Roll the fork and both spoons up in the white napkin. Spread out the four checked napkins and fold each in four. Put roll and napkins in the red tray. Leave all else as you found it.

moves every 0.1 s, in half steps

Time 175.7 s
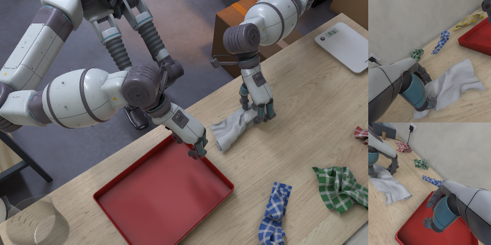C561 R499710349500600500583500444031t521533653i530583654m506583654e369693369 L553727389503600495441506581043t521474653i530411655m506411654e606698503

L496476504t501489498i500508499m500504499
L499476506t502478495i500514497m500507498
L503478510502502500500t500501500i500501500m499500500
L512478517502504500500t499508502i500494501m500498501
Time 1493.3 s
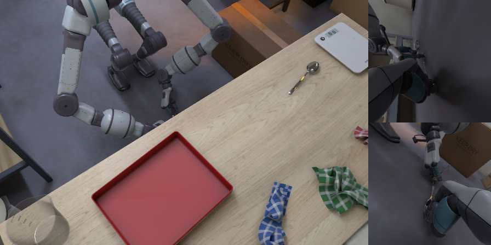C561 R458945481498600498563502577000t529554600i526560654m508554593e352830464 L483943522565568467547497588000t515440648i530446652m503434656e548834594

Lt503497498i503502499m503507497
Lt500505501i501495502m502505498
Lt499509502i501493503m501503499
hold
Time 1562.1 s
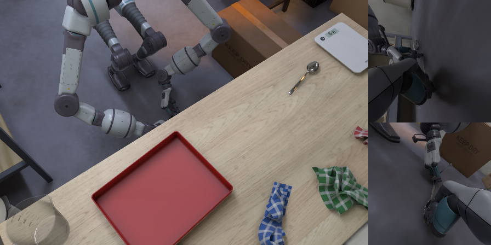C561 R458946482498600498563503577000t529554600i528550650m508554593e352831464 L483943522566568468547496588000t516448650i533443653m505431656e548835593

Ri500499499
Ri500499499
Ri499500500
hold
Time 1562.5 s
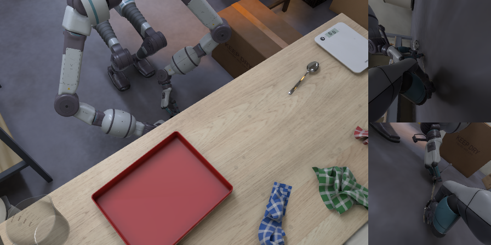C561 R458946482498600498563503577000t530554600i528550649m508554593e352831464 L483943522566568468547496588000t516448650i533443653m505431656e548835593

hold
hold
hold
hold
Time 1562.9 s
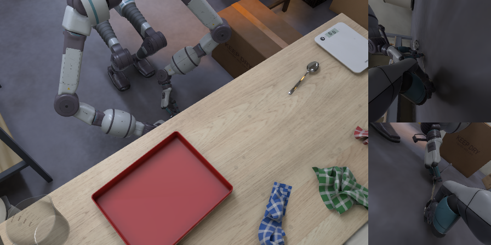C561 R458946482498600498563503578000t530554600i527551650m508554593e352831464 L483943522566568468547496588000t516448650i533443653m505431656e548835593

hold
Ri499501500
hold
hold
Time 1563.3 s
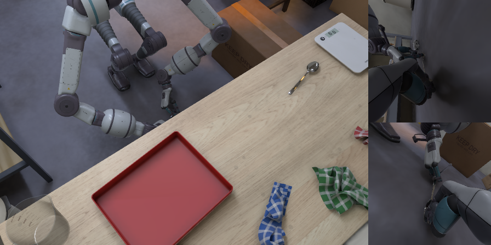C561 R458946482498600498563503578000t530554600i527551650m508554593e352831464 L483943522566568468547496588000t516448650i533443653m505431656e548835593

hold
hold
Ri499500500
hold
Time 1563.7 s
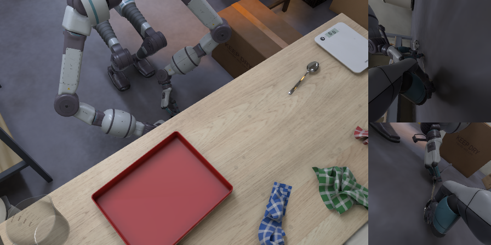C561 R458946482498600498563503577000t530554600i527551650m508554593e352831464 L483943522566568468547496588000t516448650i533443653m505431656e548835593

hold
Ri500499500
hold
hold
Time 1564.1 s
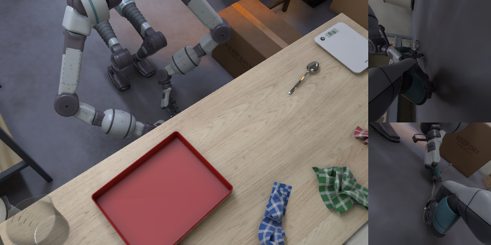C561 R458946482498600498563503577000t530554600i527551650m508554593e352831464 L483943522566568468547496588000t516448650i533443653m505431656e548835593

hold
hold
hold
hold
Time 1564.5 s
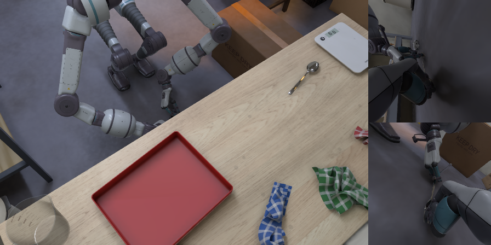C561 R458946482498600498563503577000t530554600i527551650m508554593e352831464 L483943522566568468547496588000t516448650i533443653m505431656e548835593

Ri499500500
hold
hold
hold
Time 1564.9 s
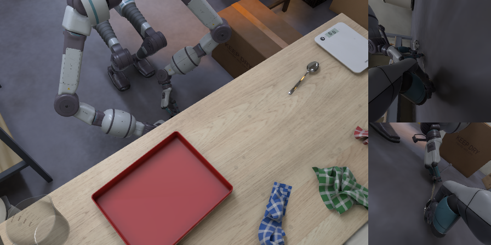C561 R458946482498600498563503577000t530554600i527551650m508554593e352831464 L483943522566568468547496588000t516448650i533443653m505432656e548835593

Ri499501500
hold
hold
hold
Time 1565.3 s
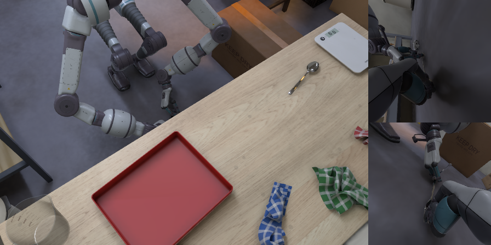C561 R458946482498600498563503577000t530554600i527551650m508554593e352831464 L483943522566568468547496588000t516448650i533443653m505432656e548835593

hold
Ri499500500
hold
Ri500499500
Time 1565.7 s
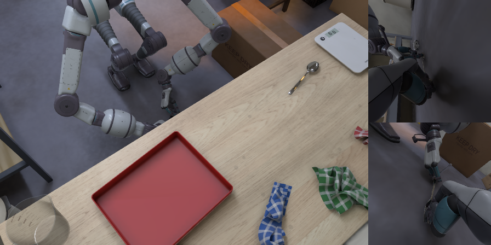C561 R458946482498600498563503577000t530554600i527551650m508554593e352831464 L483943522566568468547496588000t516448650i533443653m505432656e548835593

hold
hold
hold
hold
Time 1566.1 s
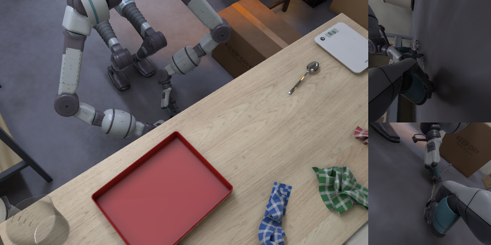C561 R458946482498600498563503577000t530554600i527551650m508554593e352831464 L483943522566568468547496588000t516448650i533443653m505432656e548835593

hold
hold
hold
Ri499500500
